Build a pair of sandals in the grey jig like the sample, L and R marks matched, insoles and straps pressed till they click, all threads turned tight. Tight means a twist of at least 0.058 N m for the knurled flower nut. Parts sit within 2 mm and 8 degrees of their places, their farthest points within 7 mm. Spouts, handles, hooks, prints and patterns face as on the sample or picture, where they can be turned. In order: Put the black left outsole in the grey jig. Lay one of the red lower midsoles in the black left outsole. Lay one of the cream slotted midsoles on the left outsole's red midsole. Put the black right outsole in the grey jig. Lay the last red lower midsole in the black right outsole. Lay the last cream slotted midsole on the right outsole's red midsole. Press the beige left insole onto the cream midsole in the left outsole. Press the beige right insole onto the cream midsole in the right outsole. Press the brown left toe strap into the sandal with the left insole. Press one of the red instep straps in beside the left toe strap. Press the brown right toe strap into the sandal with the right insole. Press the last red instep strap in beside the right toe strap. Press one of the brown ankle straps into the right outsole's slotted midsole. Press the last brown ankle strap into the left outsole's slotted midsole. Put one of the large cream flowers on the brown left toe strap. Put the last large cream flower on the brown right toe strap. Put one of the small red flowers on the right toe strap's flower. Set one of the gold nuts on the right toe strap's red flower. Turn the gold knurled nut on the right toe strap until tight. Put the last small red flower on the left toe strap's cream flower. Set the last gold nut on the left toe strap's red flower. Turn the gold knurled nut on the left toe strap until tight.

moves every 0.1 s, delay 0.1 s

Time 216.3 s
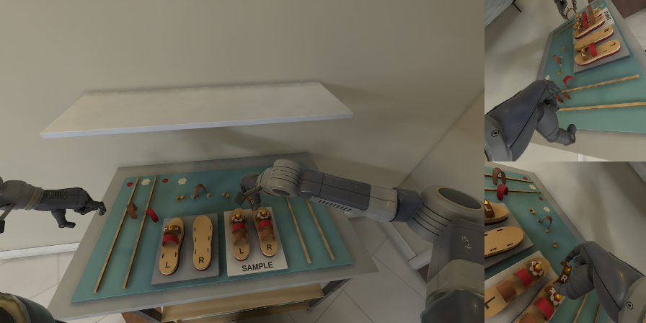C543 R503628344500600499447500585030t515517624i515579625m507545563r490542556l478542551e593578299 L378631329500600500415500447041t515491616i515415617m506457574r490460566l479461560e380597250

R478499491500482501500
R478499492500482501500
R478500492500482501500e488497508
R479500492500482500500e486496509
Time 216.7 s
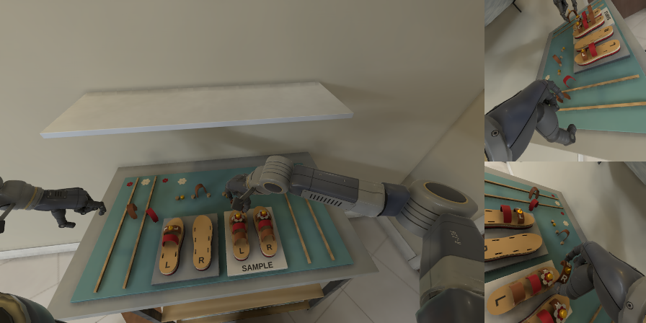C543 R493628341500600499426500567030t515517624i515579625m507545563r490542556l478542551e589577302 L378631329500600500415500447041t515491616i515415617m506457574r490460566l479461560e380597250

R479501492500482500500e485499508
R478504491500482501500e484503507
R478506491500481501500
R479509491500481500500
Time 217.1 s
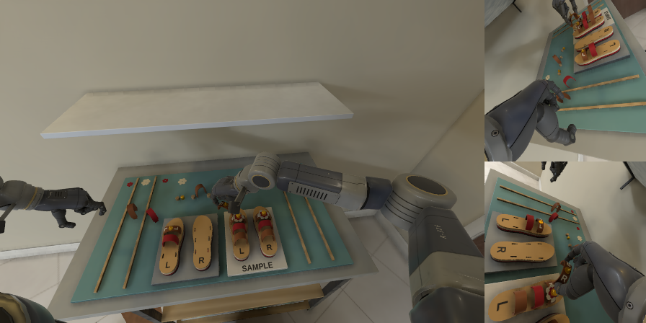C543 R484630338500600499410500545030t515517624i515579625m507545563r490542556l478542551e582577305 L378631329500600500415500447041t515491616i515415617m506457574r490460566l479461560e381597250

R479510492500482500500
R479512492500482500500
R479512492500482501500
R479512492501482501500
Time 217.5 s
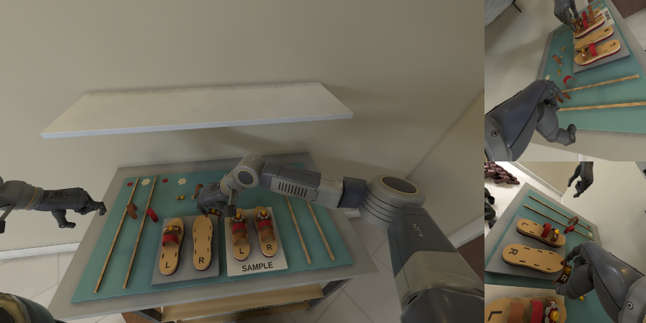C543 R474634335501600499402501518030t515517624i515579625m507545563r490542556l478542551e573581308 L378631329500600500415500447041t515491616i515415617m506457574r490460566l479461560e381597250

R481513492501483500500e474507504
R485513493500487500500e478505503
R490512495500491501500
R495510497500495501500
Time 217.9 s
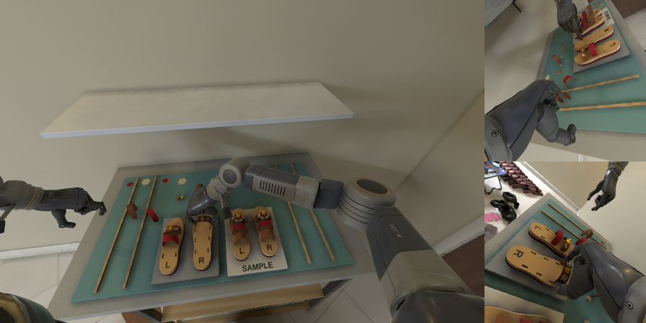C543 R465640332501600499400501494030t515517624i515579625m507545563r490542556l478542551e563584310 L378631329500600500415500447041t515491616i515415617m506457574r490460566l479461560e381597250

R498506498500498500500
R500503499
hold
hold
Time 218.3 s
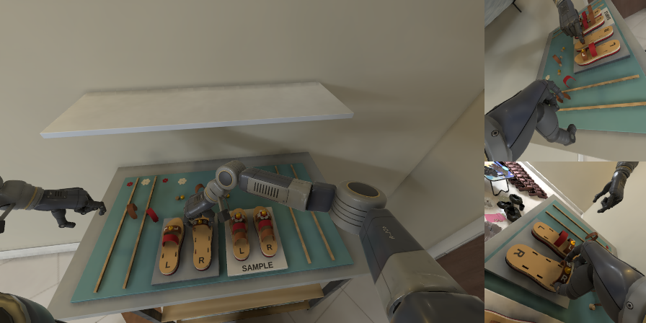C543 R464643332500600499401500489030t515517624i515579625m507545563r490542556l478542551e561586309 L379631329500600500415500447041t515491616i515415617m506457574r490460566l479461560e381597250

hold
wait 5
R502500499501500500500
R502501499502500500500
R502501499
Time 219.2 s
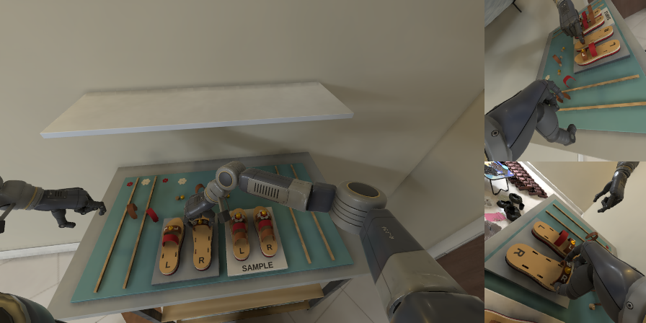C543 R464643332500600500401500489030t515517624i515579625m507545563r490542556l478542551e561586309 L379631329500600500415500447041t515491616i515415617m506457574r490460566l479461560e381597250

R502501499
R501502499
R501502499
R501503499
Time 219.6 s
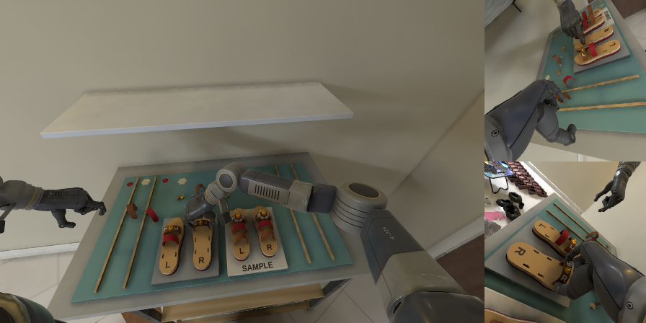C543 R464644332500600500401500489030t515517624i515579625m507545563r490542556l478542551e561587309 L378631329500600500415500447041t515491616i515415617m506457574r490460566l479461560e381597250

R501505499
R501506499
R501505499
hold
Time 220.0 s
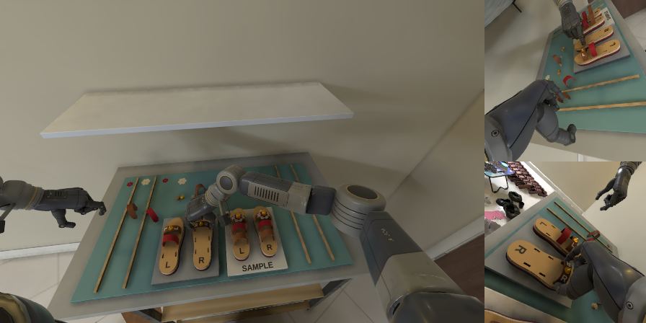C543 R464647332500600501401500489030t515517624i515579625m507545563r490542556l478542551e561588309 L379631329500600500415500447041t515491616i515415617m506457574r490460566l479461560e381597250

hold
hold
R501503499t503529493i503472494l500500501
R501507499t504535489i504465490r500501500
R501510498t504536489
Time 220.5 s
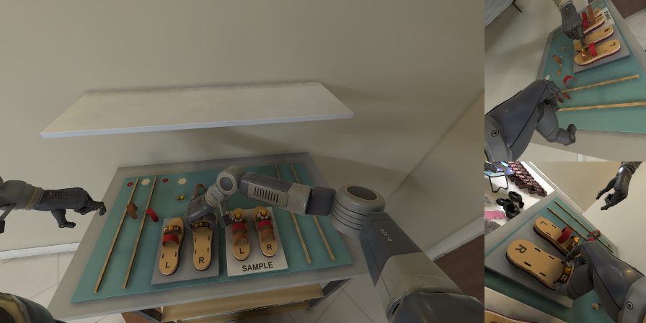C543 R464647332500600501401500489030t515517624i516578625m507545563r490542556l478542551e561588308 L378631329500600500415500447041t515491616i515415617m506457574r490460566l479461560e381597250

R501513498l501500500
R501516499i503465489
R501519498
hold
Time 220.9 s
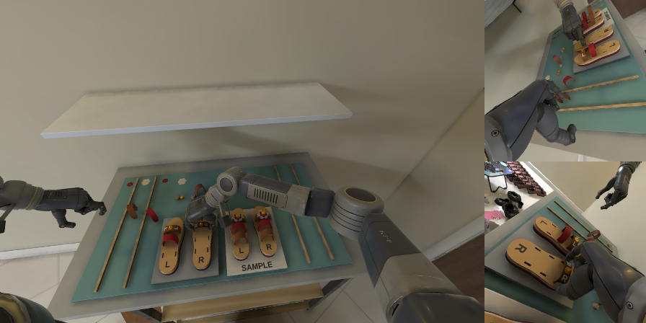C543 R463648333499600501401499490030t515516624i515578625m507545563r490543556l478542551e560590309 L378631330500600500415500447041t515491616i515415617m506457574r490460566l479461560e380597251

R502518500
hold
hold
R503512500t503530494i504475495e500502499
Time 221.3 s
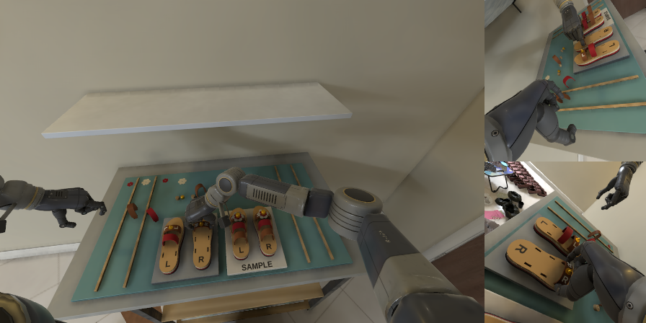C543 R463649333500600501401500489031t514514624i514576624m507545563r490543556l478542551e559590309 L378631330500600500415500447041t515491616i515415617m506457574r490460566l479461560e380597251

R503506500t501510499i502491499e501499500
R502501500t500499500i500501500e502499500
R502497499500500500500e502498501
R503496499t499498500i499501500
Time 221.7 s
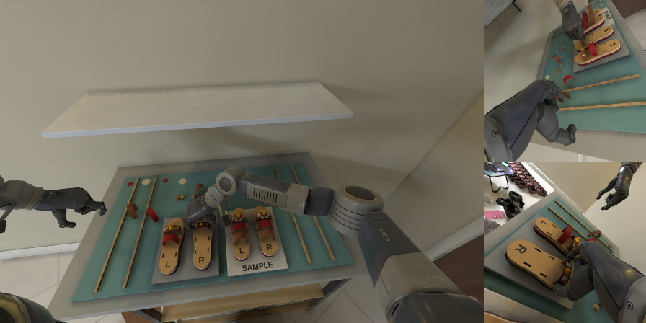C543 R464648332501600501401501489034t514513624i514578624m507545563r490543556l478542551e560588309 L378631330500600499415500447041t515491616i515415617m506457574r490460566l479461560e381597250

Rt500497500i500502500
Rt500493500i500507500m500499503r500499502l500499501
Rt501495500i501508500m500499507r500500504l501498505
Ri501505501m500498507r500499504l500499503
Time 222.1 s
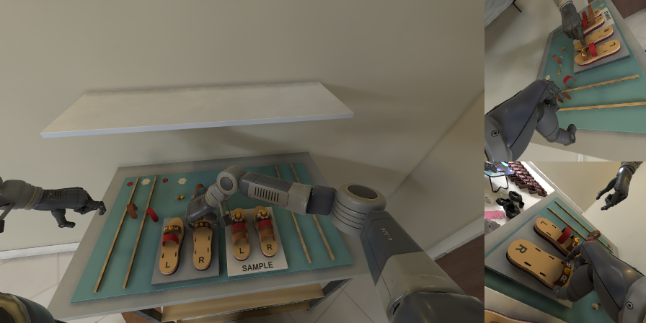C543 R464647332500600501401500489041t514508624i514583624m507544565r490542557l478541552e561588309 L378631329500600500415500447041t515491616i515415617m506457574r490460566l479461560e381597250

Rm500500506r500498506l501498503
Rt500500501m500500505r500498505l501498503
Rt500501501r500499504
Rl500500502
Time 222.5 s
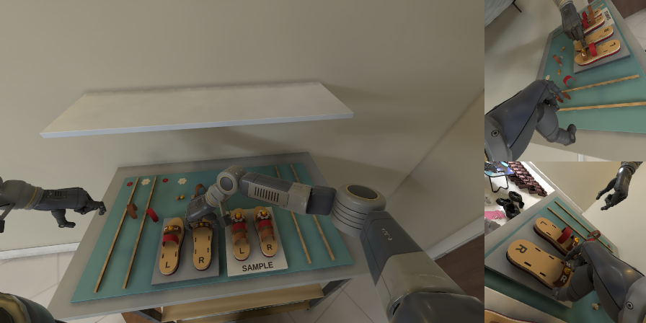C543 R464647332500600501401500489044t515506624i515587625m507543573r490540564l479539557e561588309 L379631329500600500415500447041t515491616i515415617m506457574r490460566l479461560e381597250

Rr500500502
Rl500500501
Rl500500501
hold
Lt500502502i499497503
Lt501508506i499491507
Lt501514507i500488507
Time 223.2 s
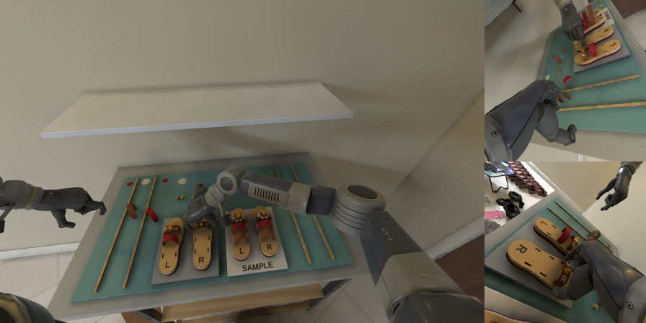C543 R464647332500600501401500489043t515507625i515587625m507543574r490540566l478539559e561588309 L379631329500600500415500447044t515493617i514412619m506457574r490460566l479461560e381597250

Lt496516504i501487504
Lt501511501i501489500
Lt501507500
Lt501503500
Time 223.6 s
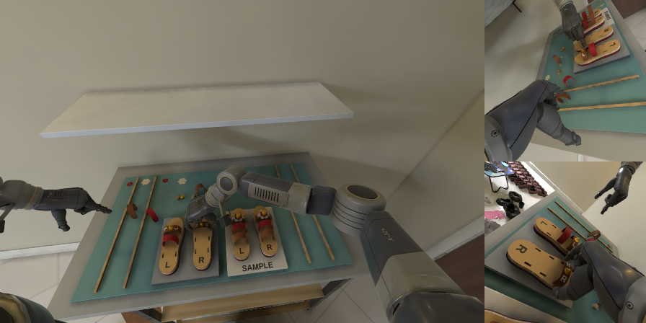C543 R464647332500600501401500489043t515507625i515587625m507543574r490540566l478539559e561588309 L379631329500600500415500447069t515510623i515395624m506457574r490460566l479461560e381597250

hold
R500499499
R500496499 L502500500500498500500
R502491499 L504500501500496500500
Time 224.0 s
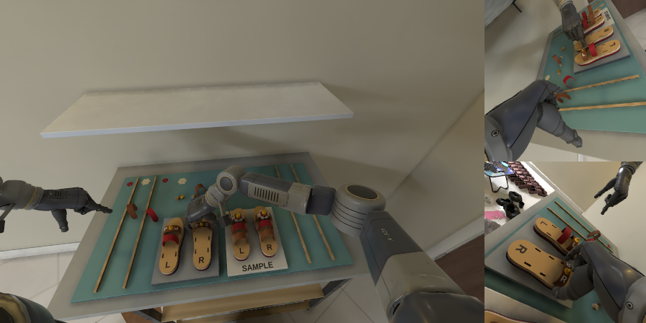C543 R464647332500600501401500489043t515507625i515587625m507543574r490540566l478539559e561588309 L379631329500600499415500447072t515512623i515394624m506457574r490460566l479461560e381597250

R506483498 L506500502500492500500
R511477497 L509501503501489500500t500494501i500504501
R521475496 L511502504501485501500t500486502i500512502
R531476494e529490497 L512503505500483501500t500486501i500512501e507509490
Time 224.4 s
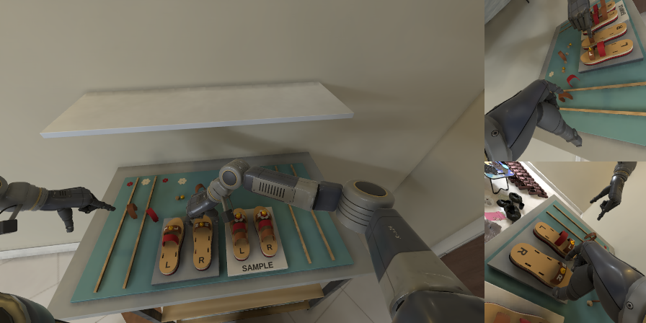C543 R467639331500600501401500489043t515507625i515587625m507543574r490540566l478539559e564585309 L381632331500600500423500436068t515510623i515397625m506457574r490460566l479461560e382599248

R540480493e537491492 L513503505500482500500i500513500
R547486491e541496487 L513502506500482500500t500495500i500511500
R550492491e541501482 L513502506500482500500i500506500
R551495491e542502477 L513503506500482500500t500498498i500504500
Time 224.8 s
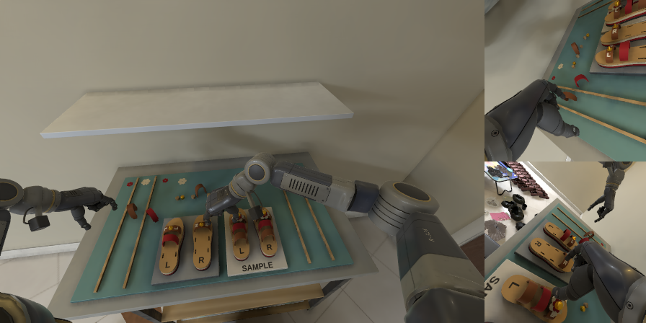C543 R485632328500600501401500489043t515507625i515587625m507543574r490540566l478539559e580582305 L386633334500600499443499418045t515496625i515414625m506457574r490460566l479461560e385604244

R552497491499500500500e539503474 L512503505500482500500t500502500
R552498490e538503471 L513503505501482500500t500492500i500512499m500500499r500500499l500500499
R552499490e535504468 L513502506501482500500t500497500i500501500m500500501r499500500l501500500
R551499491e532502467 L512502506500482500500m500500501l501500500
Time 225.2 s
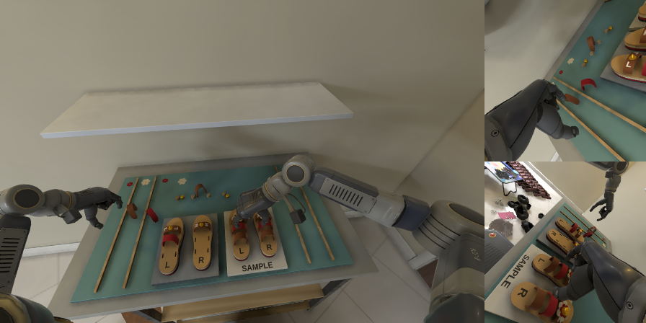C543 R507631324500600501401500489043t515507625i515587625m507543574r490540566l478539559e597583293 L391635337500600500467500405038t515492625i515422625m506457574r490460566l479461559e389609241

R545499492e526501470 L512503506500482500500t500500499i500497501
R538500493e519500475 L513503506500482500500t500498500i500498500
R527500495e513499482 L512503506500482500500
R517499497 L512503506500482500500t500498500r501500500
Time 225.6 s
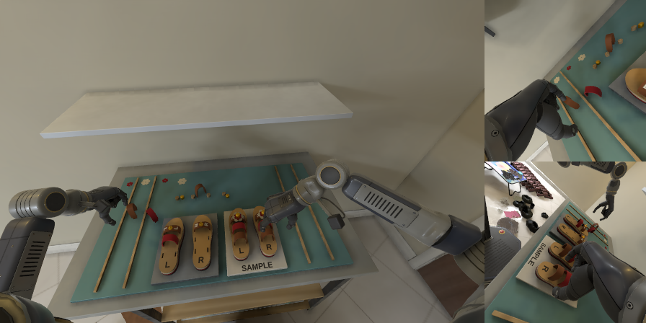C543 R525631321500600501401500490043t515507625i515587625m507543574r490540566l478539559e609584280 L396636340500600500494500400038t515491624i515418625m506457575r490460566l479461560e392613242

R508500498 L512503506500482500500
R502500499 L512502506500482501500
L512502506500481500500
L512502506501481500500
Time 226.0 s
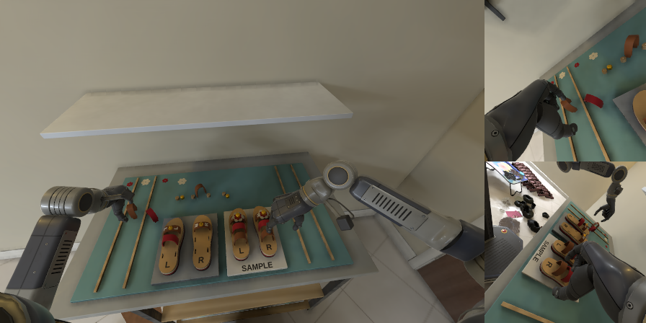C543 R528631321500600501401500489043t515507625i515587625m507543574r490540566l478539559e611584276 L401638343500600500521500402037t515489624i515417625m506457575r491460566l479461560e396617246

L512503506500482500500
L512503506500482500500
L512503506500482500500e505502518
L512504505500482500500e504500519
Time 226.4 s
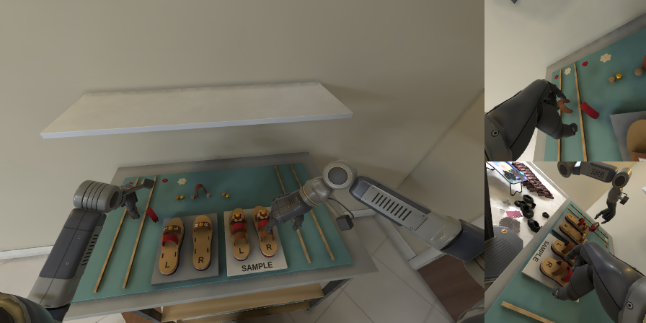C543 R528631321500600501401500489043t515507625i515587625m507543574r490540566l478539559e611584276 L406639346500600500547500412037t515489624i515417625m506457575r491460566l479461560e401620252

L511506505500482500500
L511507505500484500500
L509508504500487500500
L507508503500490501500
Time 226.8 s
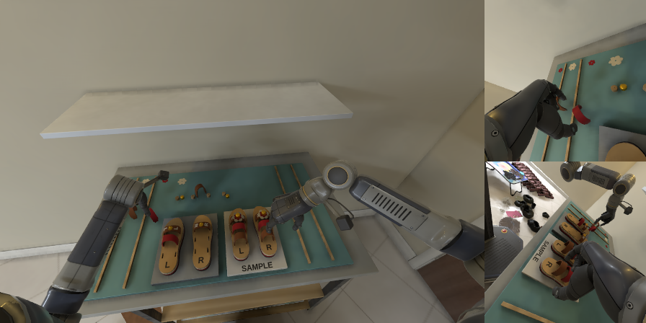C543 R528631321500600501401500489043t515507625i515587625m507543574r490540566l478539559e611584276 L411642348500600500568500426037t515489624i515417625m506457575r491460566l479461560e403621259

L504507501500494500500
L502505500
L500503499500499500500
L500501499
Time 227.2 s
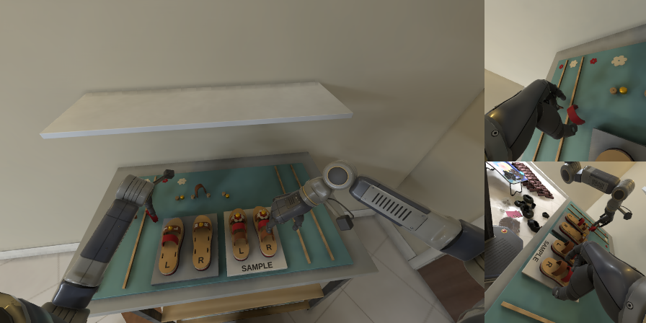C543 R528631321500600501401500489043t515507625i515587625m507543574r490540566l478539559e611584276 L413645349500600500573500432037t515489624i515417625m506457575r491460566l479461560e406622262

hold
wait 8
R499500500 L500502499
L500506499
R500499499 L500512499
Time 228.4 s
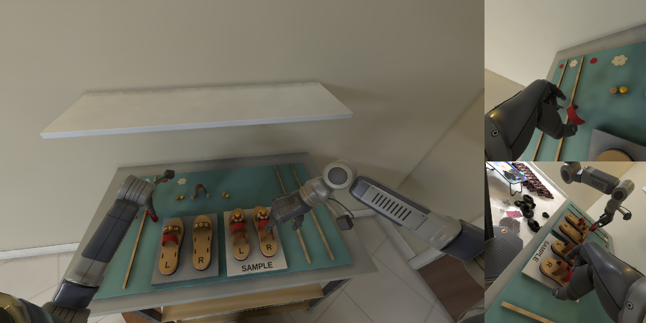C543 R528631321500600501401500489043t515507625i515587625m507543574r490540566l478539559e611584277 L413645349500600500573500432037t515489624i515417625m506457575r491460566l479461560e406622262

L500516498
L500516498
L499515498t500496500i500504500e502502495
R500500499 L500510499t500495500i500505500
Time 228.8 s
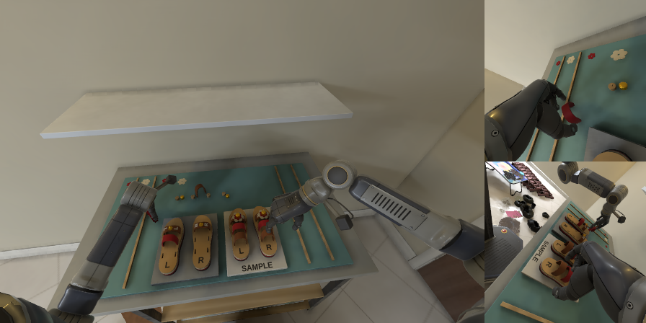C543 R528631321500600501401500489043t515507625i515587625m507543574r490540566l478539559e611584277 L413652349500600500573500432037t515489624i515417625m506457575r491460566l479461560e408624259

L500506499i500505500
Lt500496500i500505500
Lt500497500i500505500
Lt500496500i500505500
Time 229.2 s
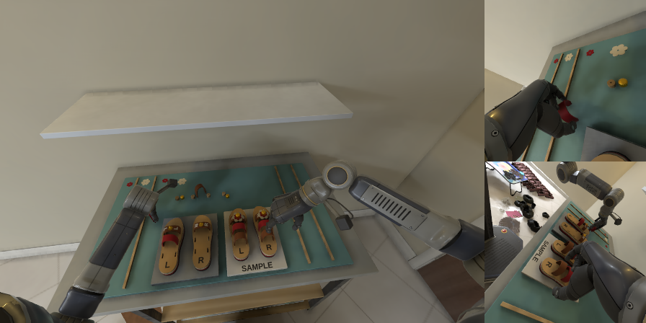C543 R528631321500600501401500489043t515507625i515587625m507543574r490540566l478539559e611584277 L413655349500600500573500432029t515484624i515423625m506457575r491460566l479461560e409624258

Lt499500500i500501500
Lt500493499i501507499m500500498r499500499l500500499
Lt501485497i502514497m500500497r500500497l500500497
Lt502481496i502518496m500500497r500500497
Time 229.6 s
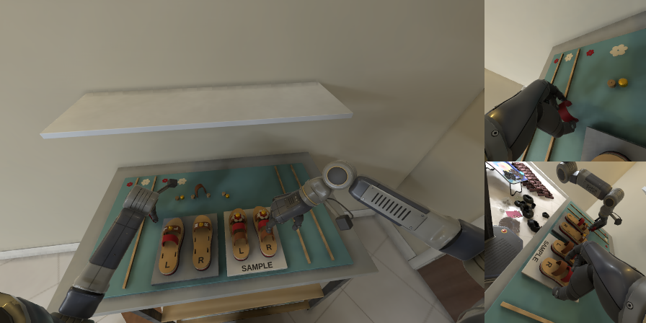C543 R528631321500600501401500489043t515507625i515587625m507543574r490540566l478539559e611584277 L413655349500600500573500432026t515482624i515426625m506457573r490460566l479461559e409624258

L500498499m500500497r500500497l501500497
L500495499t502481497i502519496m500500497r500500497
L501490499500502500500m500500497r500500497l501499498
L503486498500504500500m500500497r500500497l500500498
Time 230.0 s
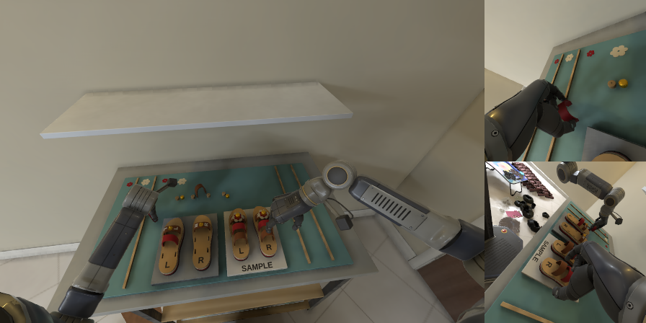C543 R528631321500600501401500489043t515507625i515587625m507543574r490540566l478539559e611584277 L413654349500600500573500432025t515481624i516426625m506457569r490460561l479461555e408624258

L506484496500507500500
L509482494500511499500m500500497r500499497l500500498
L512482493500515500500
L514484493501517500500m500500497l500499498e492496493
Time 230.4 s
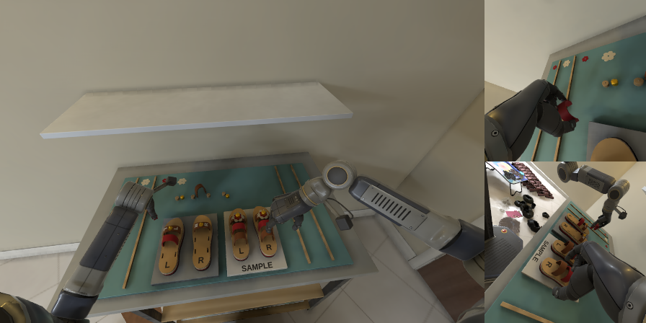C543 R528631321500600500401500489043t515507625i515587625m507543574r490540566l478539559e611584277 L416646347500600500564500423025t515481624i516426625m506456566r491459558l479461553e407623258

L514485492500518500500m500499498r499499498
L514485492500519500500
L515485492500519499500
L515485492500518499500m500499499r500498499l500499499
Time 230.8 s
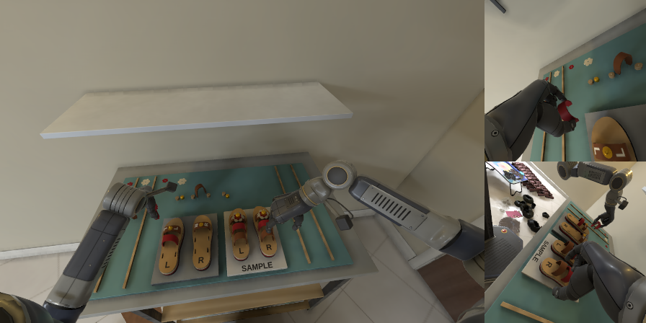C543 R528631321500600501401500489043t515507625i515587625m507543574r490540566l478539559e611584277 L422640345500600500540500408025t515481624i516426625m506456564r490458556l479460551e404622255

L515485492500518500500
L515486492500518500500
L514486492500519500500e488491499
L514487492500519500500e488491500
